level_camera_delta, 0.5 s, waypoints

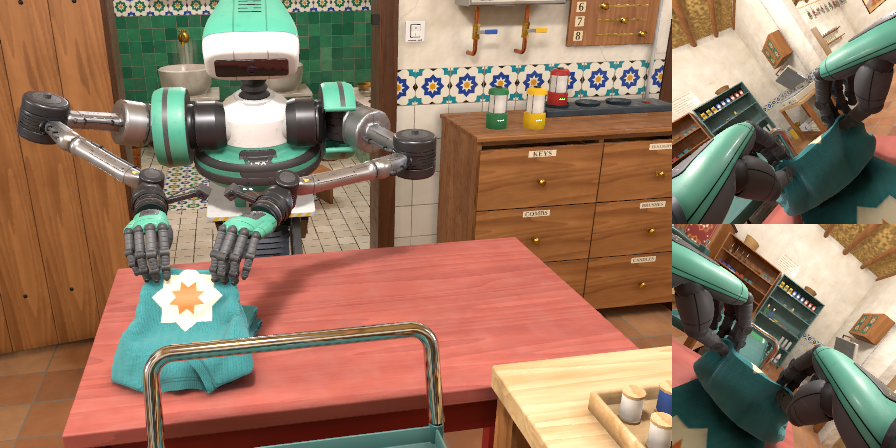R -310 496 1045, 16 81 -56, 14 -58 -80, 0, tips 16 46 121, 21 61 126, 4 61 126, -13 54 122, -27 56 109. L -202 496 1034, -27 82 -51, 30 57 76, 0, tips 18 -46 121, 22 -60 126, 4 -58 125, -12 -53 122, -28 -54 110. Base. Camera 644, -1 36 93, 100 1 0

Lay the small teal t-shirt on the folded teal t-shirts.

R506550558498500501500t503520490i499482493m500491495r500500500l500500500 L506550558498500500500t501480490i498518493m501507497r500500500 B500500500
